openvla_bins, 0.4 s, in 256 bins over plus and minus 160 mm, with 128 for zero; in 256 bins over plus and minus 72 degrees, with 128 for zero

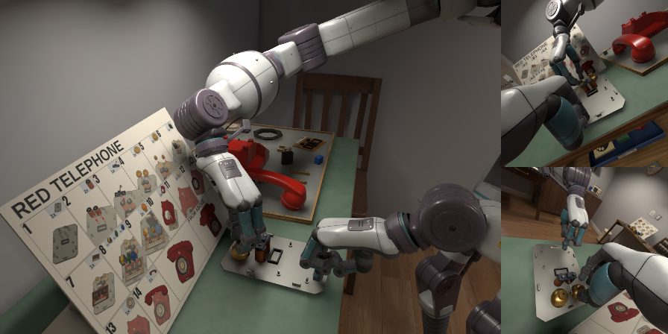R -18 138 717, 2 91 40, 48 35 -80, 19, tips 21 38 154, 34 78 154, 9 78 155. L 132 201 676, -27 82 51, 92 38 -13, 0, tips 30 -54 100, 25 -63 154, 8 -54 93. Base. Camera 503, 1 -90 -44

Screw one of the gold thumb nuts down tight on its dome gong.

127 131 131 128 128 128 41 128 128 128 128 128 128 128 128 128 125 127 129 128 130 129 0 128 128 128 128 128 128 128 128 128 128 128 128
